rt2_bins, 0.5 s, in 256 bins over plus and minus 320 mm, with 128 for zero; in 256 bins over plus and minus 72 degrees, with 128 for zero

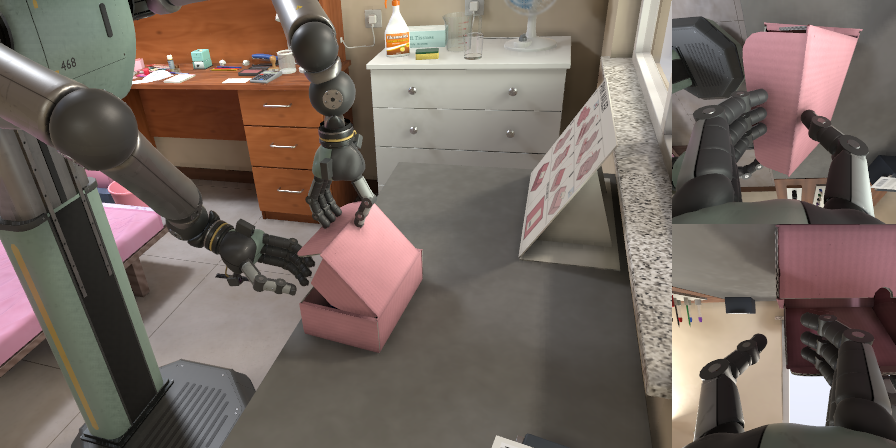R 535 -99 880, 93 -9 -37, 8 100 -6, 39, tips 0 -29 145, 23 27 147, 0 27 146, -23 28 146. L 590 24 942, 0 0 -100, 99 -14 0, 40, tips 0 29 145, 23 -27 146, 0 -28 147, -23 -28 146. Base. Camera 921 -810 1439, -34 80 -49, 94 33 -10

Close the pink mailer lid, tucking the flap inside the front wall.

0 119 120 132 139 161 133 175 128 128 128 128 128 128 128 128 128 128 128 128 128 128 128 128 128 128 176 128 128 128 128 127 128 128 128 128 128 128 128 128 128 128
